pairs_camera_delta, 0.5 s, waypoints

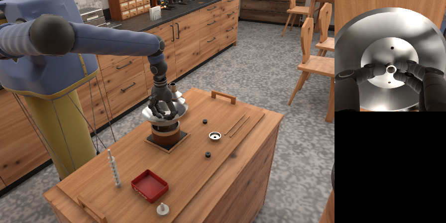R -14 27 1260, 9 83 55, -77 -29 57, 17, tips 0 -21 158, 15 19 161, -15 18 161. Base. Camera 863, -8 -83 -55

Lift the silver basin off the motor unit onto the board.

position x=-75 y=+0 z=-60 rotation rx=+0.1 ry=+0.0 rz=+0.1 grip=-15 thumb thumb_x=+0 thumb_y=+17 thumb_z=-10 index index_x=+0 index_y=-17 index_z=-11 middle middle_x=+0 middle_y=-17 middle_z=-11 | base forward=+0 left=+0 turn_left=+0.0
